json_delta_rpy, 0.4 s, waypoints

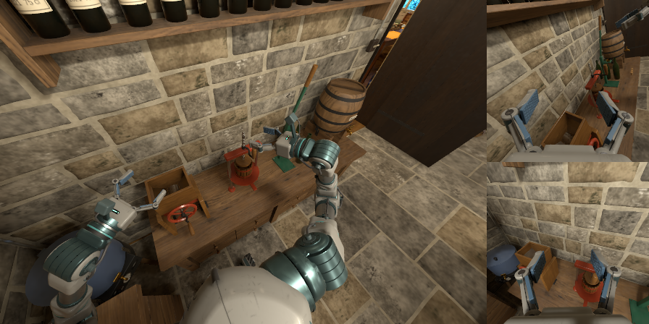R 409 -299 1298, 89 38 -23, 40 -92 1, 78. L 427 77 1275, 62 -78 -7, -72 -54 -43, 96. Base. Camera 63 -39 1697, 54 -31 -79, -50 -87 0

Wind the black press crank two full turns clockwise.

{"right": {"position": {"x": 29.8, "y": -33.4, "z": -80.2}, "rotation": {"roll": -4.1, "pitch": 13.5, "yaw": -11.5}, "grip": 0.66}, "left": {"position": {"x": 0.1, "y": -0.1, "z": 0.1}, "rotation": {"roll": -0.1, "pitch": -0.1, "yaw": 0.0}}}
